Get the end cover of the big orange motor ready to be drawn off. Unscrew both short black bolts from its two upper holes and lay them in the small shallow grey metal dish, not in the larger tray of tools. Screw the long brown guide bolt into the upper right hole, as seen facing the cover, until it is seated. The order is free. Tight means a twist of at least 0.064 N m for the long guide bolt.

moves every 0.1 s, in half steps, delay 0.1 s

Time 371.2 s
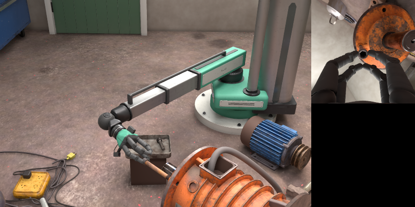C531 R485724524567518428556552565022t517482646i518520647m482506644r482491644e462713586

Rt501494500i500502500m500513502r500490502
Rt501494501m500512502r500490502
Rt501498500i500499499m500509501
Rt500501501m500505501r500496501
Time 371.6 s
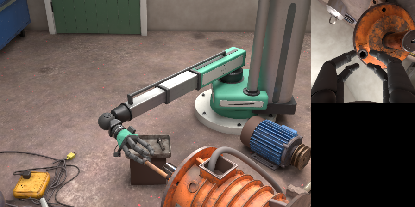C531 R486724524567518428556552565031t518476646i518523647m482518646r482481646e462713586

R502502502484494518500t500502500
R505506506455486551500
R505512509438480573500m500501500r500499500
R505514509433478582500
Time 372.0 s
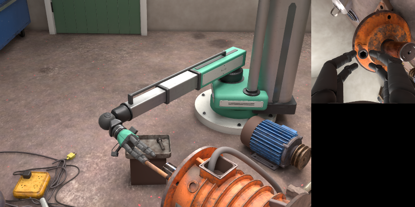C531 R486725524567520428535577554028t518478647i518522646m482521647r482479647e463713586

R503516506431476582500
R500516504433474582500
R496516500433472582500
R492514499433470582500
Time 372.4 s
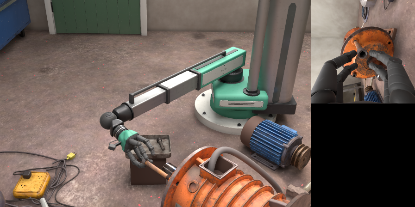C531 R487729526566526429471595507028t518478646i518522646m482522647r482478646e464713587

R490514497433470582500
R489512495432468580500
R487508493430466580500
R487506491430466578500
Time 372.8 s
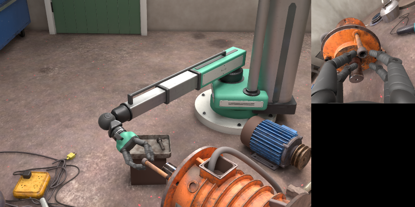C531 R484732525565531431427551454028t518478646i518522646m482522647r482478646e462713586

R487502489430466576500
R487500487428466574500
R489496487428466574500
R490494487426466573500
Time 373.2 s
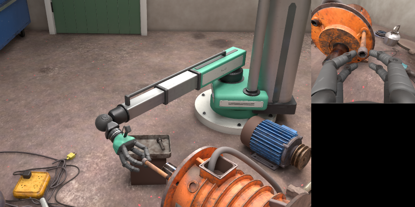C531 R481732523565531431435475428028t518478646i518522646m482522647r482478646e460713583

R493492489426468573500
R495488489424468573500
R497486490423470571500
R499484492421470571500
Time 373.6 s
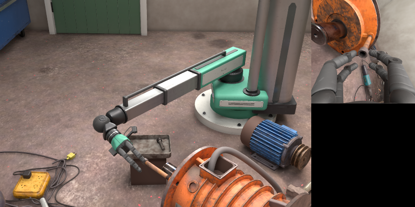C531 R480730520566528430484414451028t518478646i518522646m482522647r482478646e457713581

R502484496422472573500
R504484500422474573500
R506484501422476573500
R506486503422476573500
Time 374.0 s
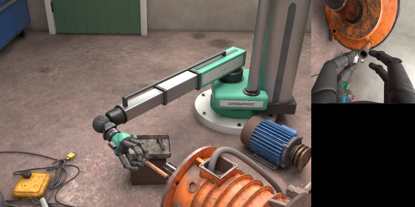C531 R480726519567522429540409510028t518478646i518522646m482522647r482478646e457713581

R509488507422478573500
R511490509422480575500
R509492507440484559500
R504496504473492527500
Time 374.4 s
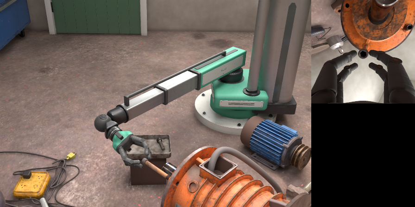C531 R482724521567518428572463558028t518478646i518522646m482522647r482478646e459713582

R502500502495498507500
hold
R500500500
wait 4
Rt500505500i500496500m500495500r500505500
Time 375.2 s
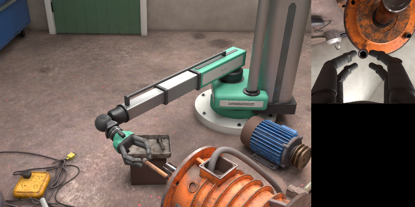C531 R483724521567517428573472562028t518478646i518522646m482522647r482478646e459713583

hold
Ri500496500
Rt500505500i500496500m500495500r500505500
Rt500505500i500501500m500495500r500505500
Rt500499500i500501500m500495500r500505500
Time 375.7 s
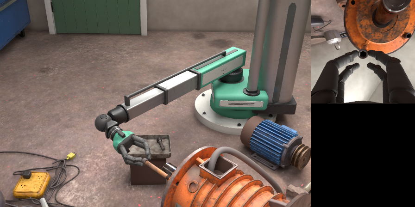C531 R483724521567517428573472562020t518483647i518519647m482517647r482483647e459713583

Rt500499500m500495500r500505500
Rt500506498i500492498m500494498r500506498
Rt500517494i500479492m500482491r500518491
Rt500525488i500468484m500472483r500528483
